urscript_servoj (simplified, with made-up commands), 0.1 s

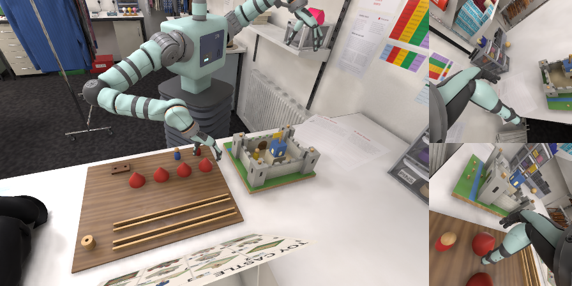R joints -21 73 9 124 86 -60 16, 331 -389 1023, 0 0 -100, 92 40 0, 76, tips 13 -5 104, 18 84 105, 3 84 105. L joints 126 42 -86 92 121 -96 106, 468 -6 1355, 0 0 -100, -100 0 0, 81, tips 13 10 103, 18 -89 104, 3 -90 105. Torso joints 380. Base. Camera 666 -845 1567, -42 64 -65, 82 58 4
right: servoj([-0.3637, 1.2684, 0.1591, 2.1706, 1.5082, -1.0480, 0.2868])
right: rq_move(13)
right: set_thumb([0.013, -0.005, 0.104])
right: set_index([0.018, 0.084, 0.105])
right: set_middle([0.003, 0.084, 0.105])
left: servoj([2.1932, 0.7332, -1.5070, 1.6013, 2.1084, -1.6684, 1.8526])
left: rq_move(0)
left: set_thumb([0.013, 0.010, 0.103])
left: set_index([0.018, -0.089, 0.104])
left: set_middle([0.003, -0.090, 0.105])
set_torso([0.380])
set_base([0.000, 0.000, 0.0000])

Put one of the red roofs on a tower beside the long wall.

right: servoj([-0.3591, 1.2629, 0.1498, 2.1662, 1.5016, -1.0462, 0.2842])
right: rq_move(18)
right: set_thumb([0.013, -0.004, 0.104])
right: set_index([0.018, 0.083, 0.106])
right: set_middle([0.003, 0.082, 0.105])
left: servoj([2.1925, 0.7326, -1.5070, 1.5999, 2.1081, -1.6682, 1.8516])
set_base([0.000, 0.000, 0.0002])
